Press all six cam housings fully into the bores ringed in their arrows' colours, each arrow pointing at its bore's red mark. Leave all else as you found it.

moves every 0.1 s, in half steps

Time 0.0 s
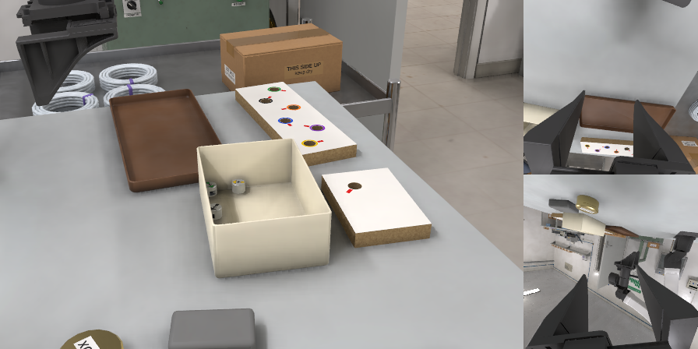C529 R445561316535528589410535524075 L438566415499600498485501599075

hold
L516498494500512494500
L542496482500532486500
L566496473502548480500
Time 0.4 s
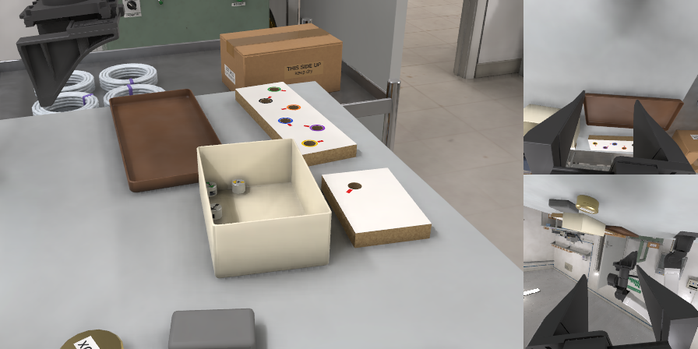C529 R445561316535528589410535524075 L442566413504600499498501600075

L582496465504558476500
L586498459506562474500
L590498455510568472500
L597498451514574470500
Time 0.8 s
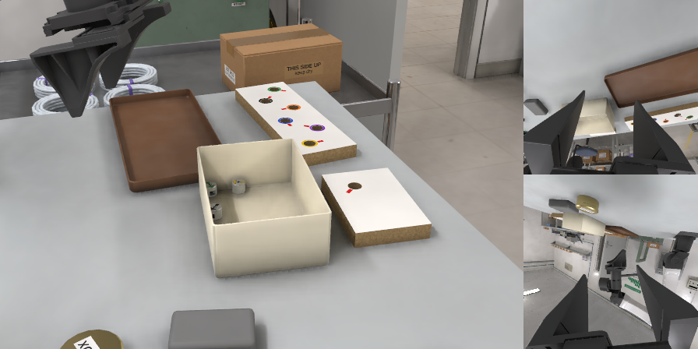C529 R445561316535528589410535524075 L457565406519598499538494592075

L601496449518576472500
L593496453518570476500
L574496461514556484500
L560500469514548494500
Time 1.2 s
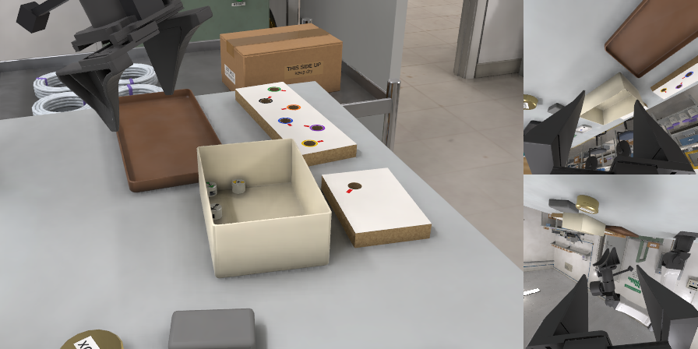C529 R445561316535528589410535524075 L471565398530595498571479568075

L558502473516546504500
L564504471518550514500
L572506467522556524500
L570510467522556530500
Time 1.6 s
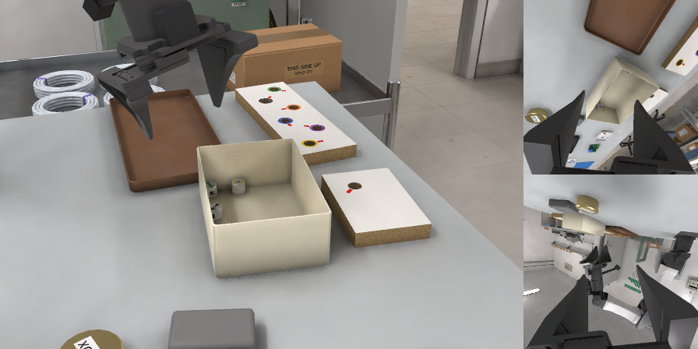C529 R445561316535528589410535524075 L484566392519598500591482538075

L560514469520552532500
L544514474516544530500
L534512480512534524500
L524508486508524518500
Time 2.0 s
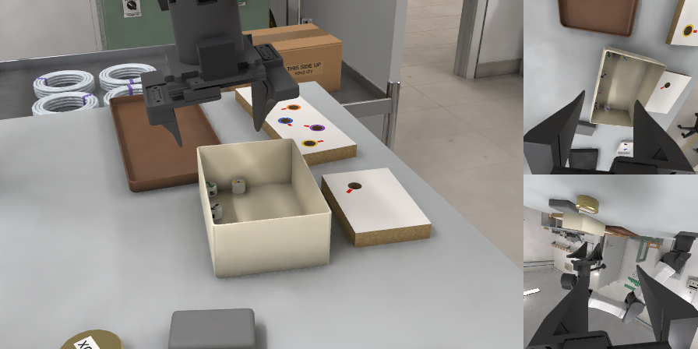C529 R445561316535528589410535524075 L492567388503600506599496513075

L518506490506518512500
L512506492
L508506494502506504500
hold
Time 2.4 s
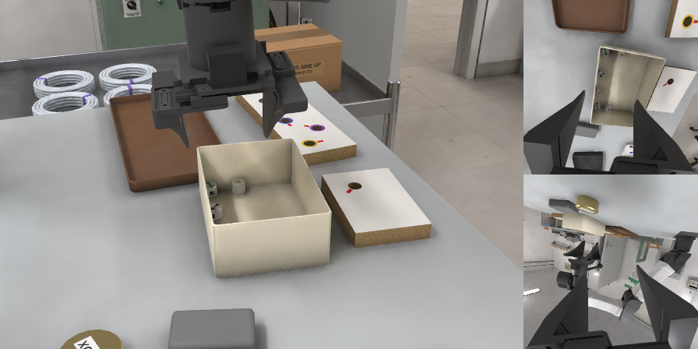C529 R445561316535528589410535524075 L493567387499600507600500508075

hold
L502508500502502502460
L502524518506500504460
L502544538510498508460
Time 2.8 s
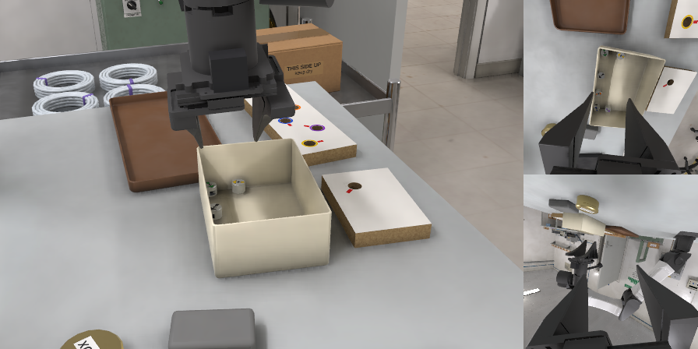C529 R445561316535528589410535524075 L494569389499600509600500508040

L501556548512498510477
L503558552512498510500
L507554550512498508500
L507552548512498508500
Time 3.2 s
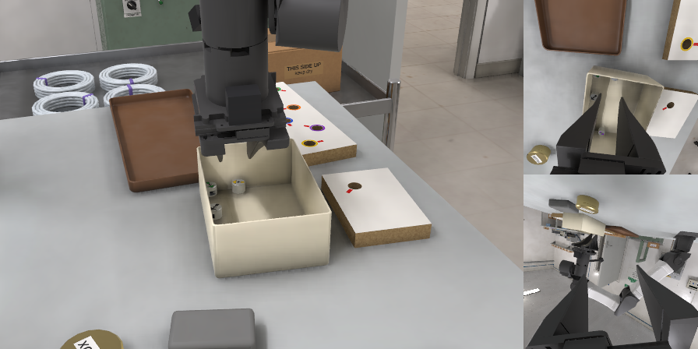C529 R445561316535528589410535524075 L495577397494599515599504510028

L504548540
L500544532506500506500
L500532520
L500522512
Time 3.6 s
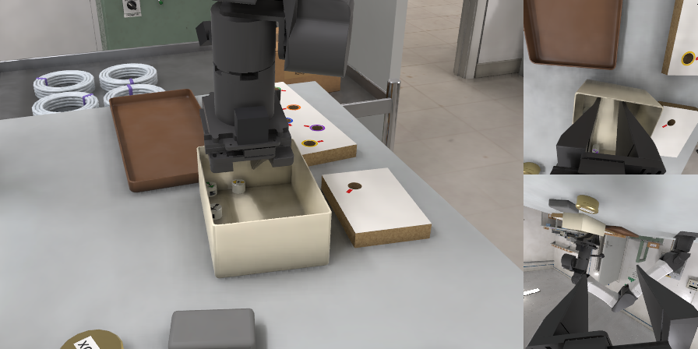C529 R445561316535528589410535524075 L495582401492598517599506511028

hold
hold
L496522500
L494532494502500502500
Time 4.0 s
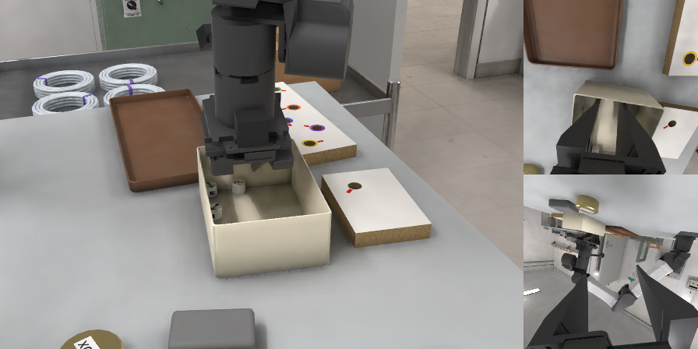C529 R445561316535528589410535524075 L495584401492598517599506510028

L494538502
L496536508
L498528506
hold
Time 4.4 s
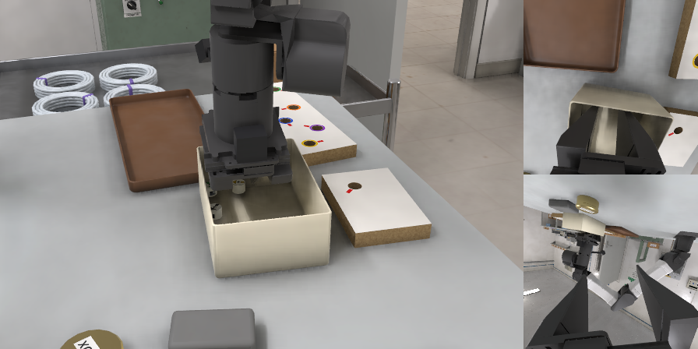C529 R445561316535528589410535524075 L495587401493598517599505511028

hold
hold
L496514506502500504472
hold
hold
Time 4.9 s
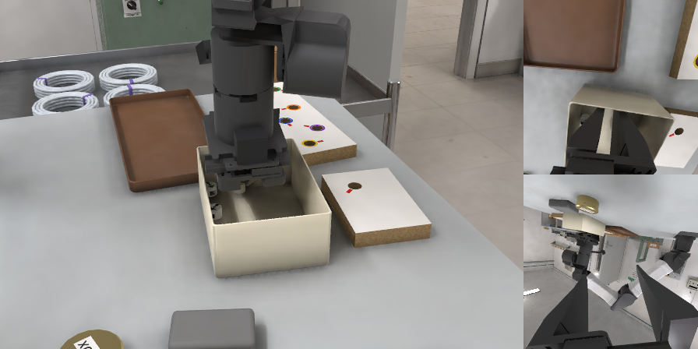C529 R445561316535528589410535524075 L495588401492598517599506511014

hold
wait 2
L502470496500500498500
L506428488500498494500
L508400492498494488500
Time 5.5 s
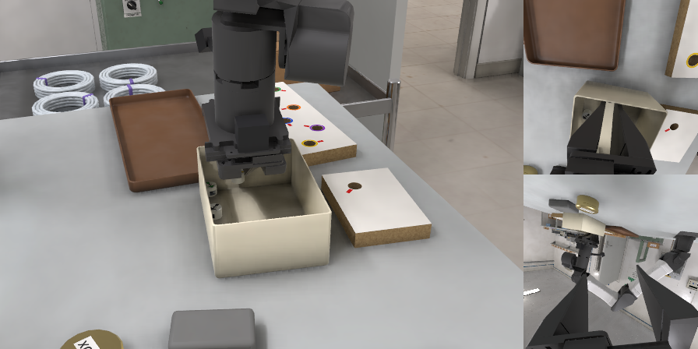C529 R445561316535528589410535524075 L495582401492598518599506512014

L510398494498486482500
L514430506496462478500
L522468516494438476500
L520488524492422474500
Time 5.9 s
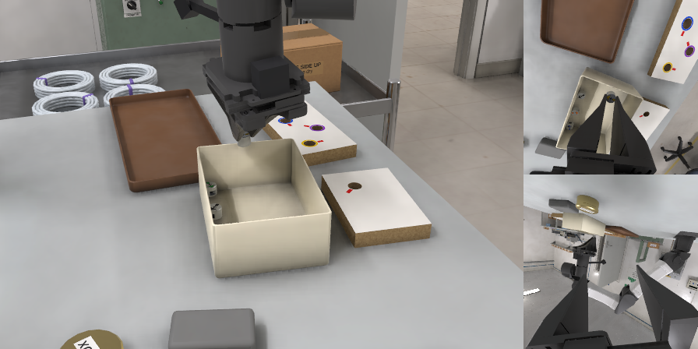C529 R445561316535528589410535524075 L497572402500599514592494538014

L520494526490416474500
L520488524486416472500
L520478520484418470500
L516482520484420472500
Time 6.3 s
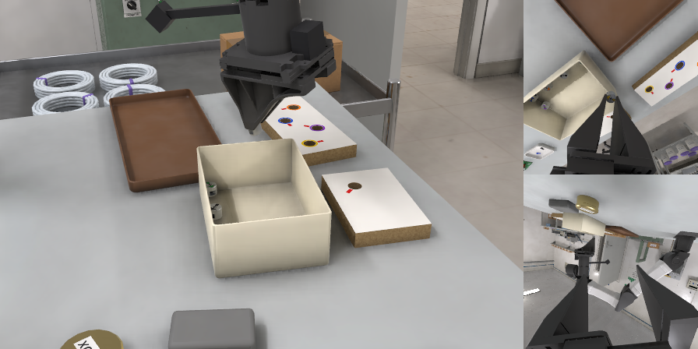C529 R445561316535528589410535524075 L499572406509599510558487581014

L514484520484418474500
L512486522480418474500
L512486522478418476500
L512488522476418480500
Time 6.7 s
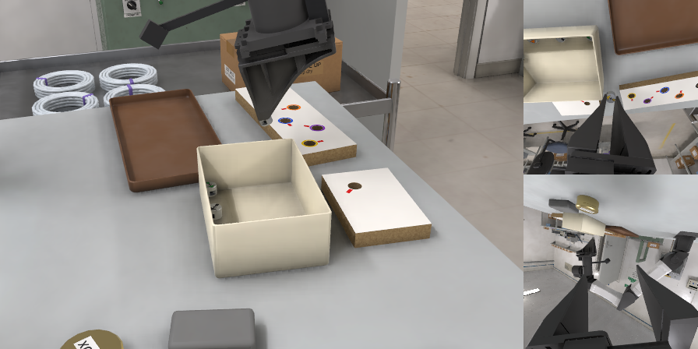C529 R445561316535528589410535524075 L502571410519598506506493600014

L514492520476418482500
L514498520474418486500
L514498518472420488500
L516496518472420490500
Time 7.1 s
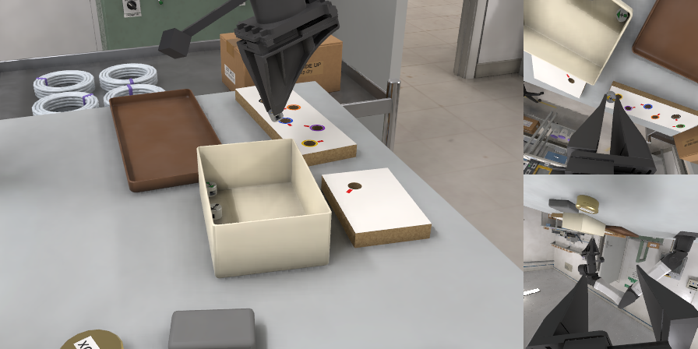C529 R445561316535528589410535524075 L504572413525597501455510589014

L516496518472418494500
L518506520472418498500
L518518522472418502500
L518520522470418504500
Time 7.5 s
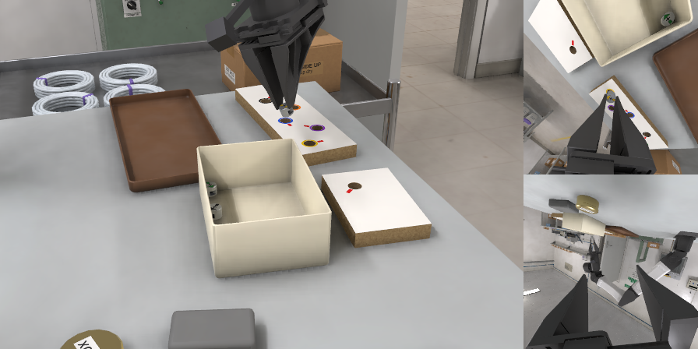C529 R445561316535528589410535524075 L507573417526597498417523551014

L518518520470420504500
L518512518472424504500
L516510516472424506500
L514508516472426506500
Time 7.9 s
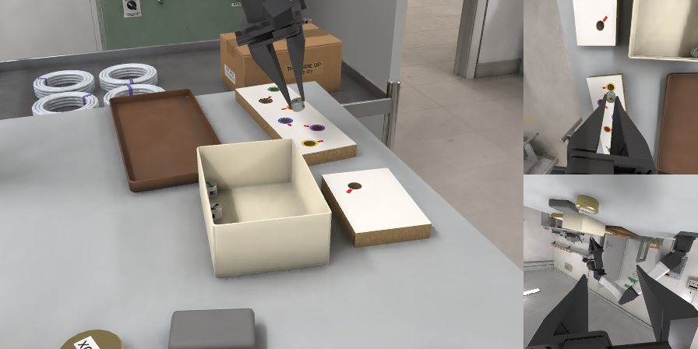C529 R445561316535528589410535524075 L511573420526596494404526500014

L512512516474426506500
L512518516474430508500
L514522516476434508500
L518534514482448508500
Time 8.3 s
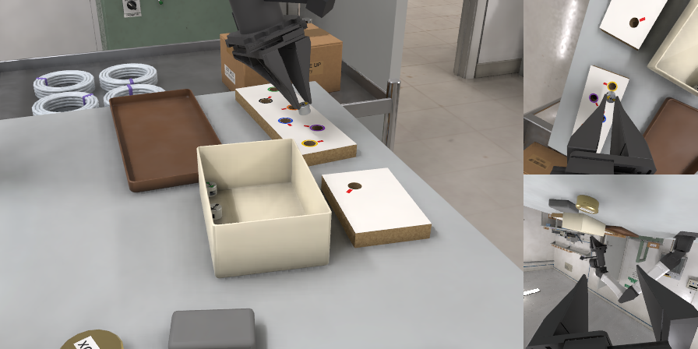C529 R445561316535528589410535524075 L513576423525596491412518455014

L516552510486466508500
L510550506490482508500
hold
L498520502
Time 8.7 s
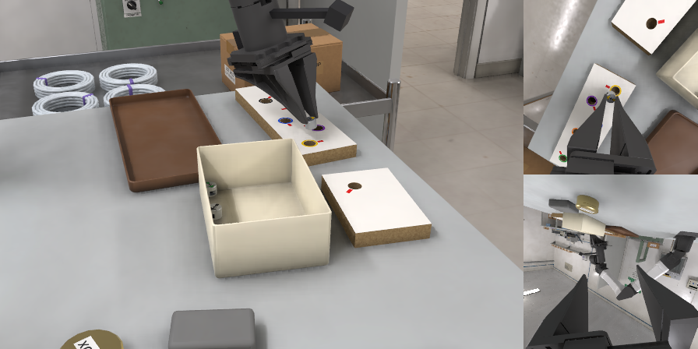C529 R445561316535528589410535524075 L515582424523597489417514446014

hold
L500516500
L500528490500498504500
L500540480500496506500
L498544482
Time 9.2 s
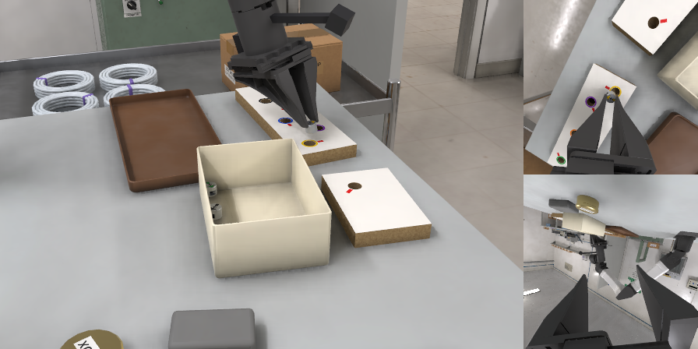C529 R445561316535528589410535524075 L515584423522597490418513445014

L498538486
L498532492500500504500
L498526496
L492522496502500502500
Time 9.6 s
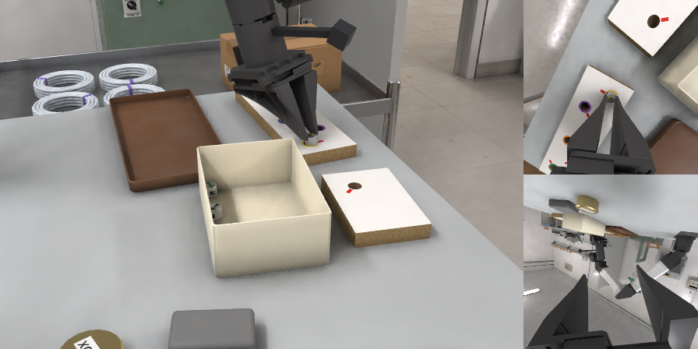C529 R445561316535528589410535524075 L515587421522597490418513445014

L486516496
L480516502
L474514508500500504500
L472512500
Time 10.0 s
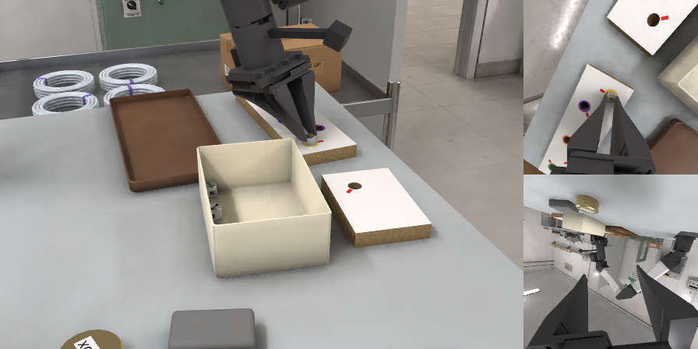C529 R445561316535528589410535524075 L514587422524597490418515444014

L472512492500500508500
L476520492498500520500
L482526498498500530500
L488524498498500532500
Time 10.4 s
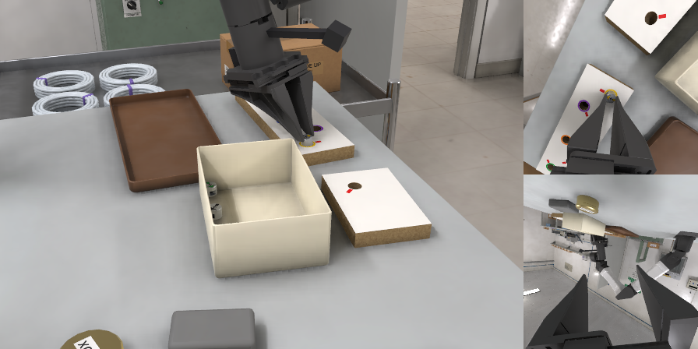C529 R445561316535528589410535524075 L514587421520597489418510444014

L492522498498500528500
L494524498500500524500
L494524500500502522500
L496522500500502518500
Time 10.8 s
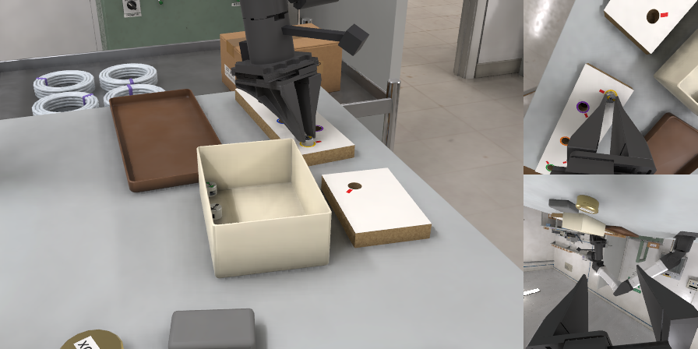C529 R445561316535528589410535524075 L514587421508599487417500445014

L496522500502500516500
hold
hold
L494518500
hold
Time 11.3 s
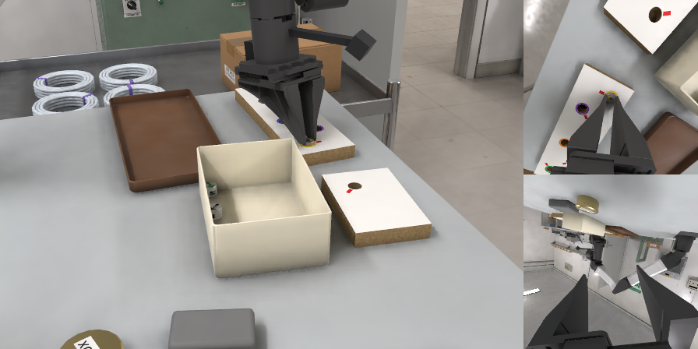C529 R445561316535528589410535524075 L514587421504599487417496445014

L494518500502500506512
hold
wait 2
L494514500
L498502500500500502500
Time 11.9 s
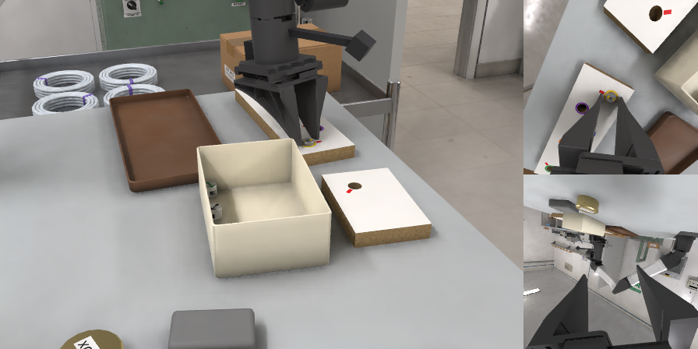C529 R445561316535528589410535524075 L514587422504599487417496444026

L502488500498500496500
L506482496500498486500
L508478490502498476500
L506476492502498476500
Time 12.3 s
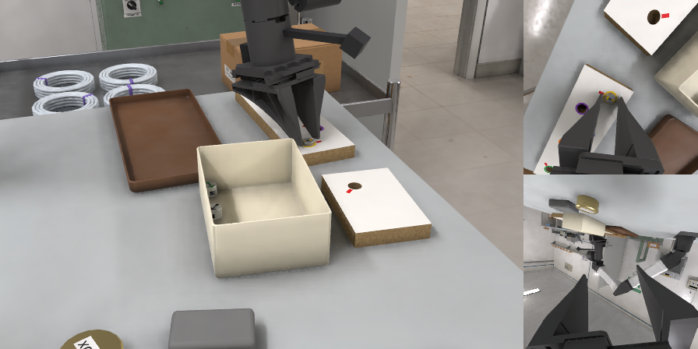C529 R445561316535528589410535524075 L514587421511599488417503444026

L508474492502498478500
L508478492
L502484492500500492500
L502488492
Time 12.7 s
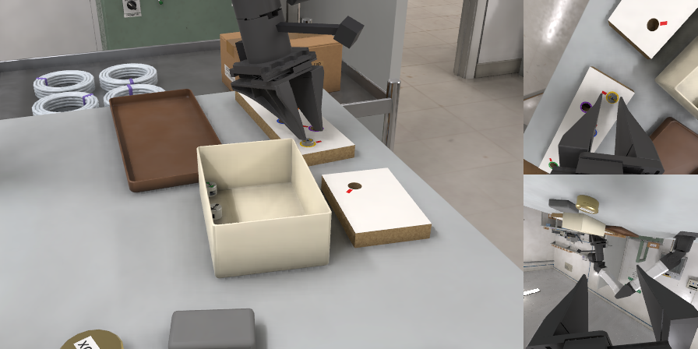C529 R445561316535528589410535524075 L515585421518598489418509443026

hold
L502488490498500496474
hold
L502488492
hold
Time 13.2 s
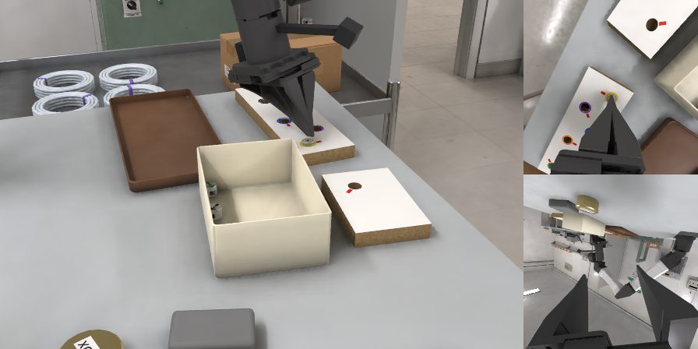C529 R445561316535528589410535524075 L515585421518598489418509443000

hold
L502490494500500496500
L500498496502500496500
L494518496502500502500
L490536496502500506500
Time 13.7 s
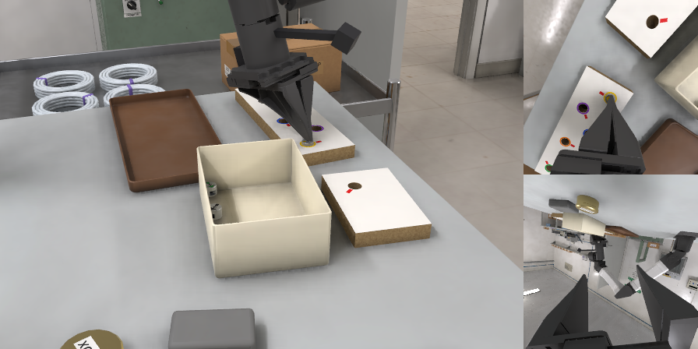C529 R445561316535528589410535524075 L515587421518598490418509443000

L486542496500500510500
L482550496500500512500
L472558494500500518500
L464566492500500522500
L462568492498500524500
hold
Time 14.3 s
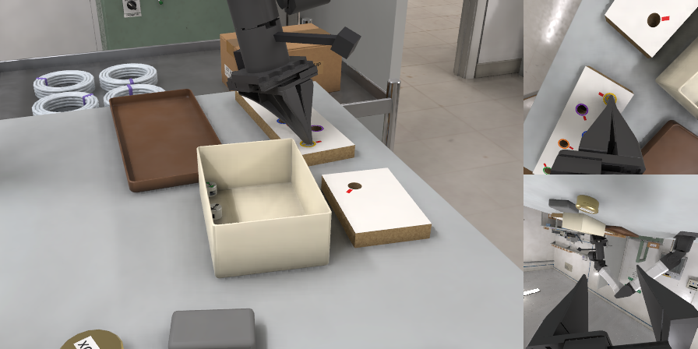C529 R445561316535528589410535524075 L514588420518598489418509443000

hold
L470534492500502516500
L480500492502502508500
L490466492504504502500
L498436488506506494500
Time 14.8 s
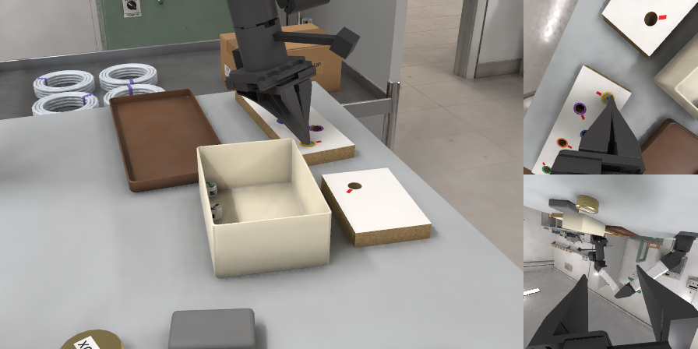C529 R445561316535528589410535524075 L513587420516598489417507444000

L498418468512512486500
L493414450518518480500
L481428436522522478500
L475450436520522480500
